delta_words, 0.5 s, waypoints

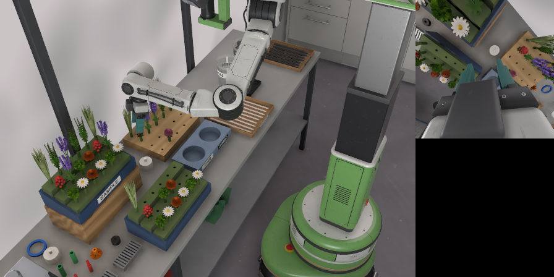R -320 1154 1265, -20 98 -7, -33 0 94, 52. Base. Camera 2192, -3 70 71, 100 5 0

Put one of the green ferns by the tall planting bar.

R right 32 down 28 away 197 cw 3 B500500500
